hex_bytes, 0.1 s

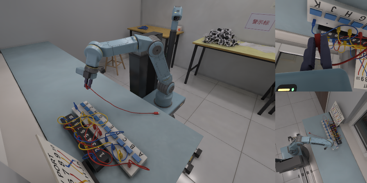R -268 400 573, -30 93 -23, 92 22 -32, 11. Base. Camera 555, 1 60 80, 100 -2 0

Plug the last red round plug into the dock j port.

77F8468387FE7888C1FFF800800800
